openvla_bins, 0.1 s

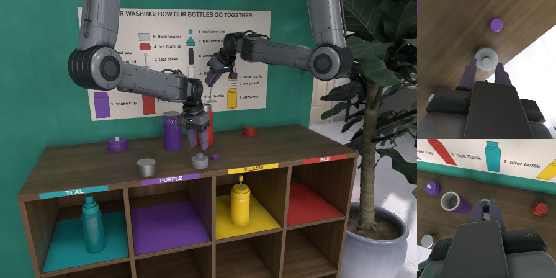R 8 -238 1264, -42 50 75, 78 -21 58, 16. L -34 19 1109, 12 87 47, 81 18 -55, 39. Base. Camera 1354, 0 -95 -32

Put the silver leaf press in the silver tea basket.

125 128 128 128 128 128 0 128 128 128 128 128 128 106 128 128 128
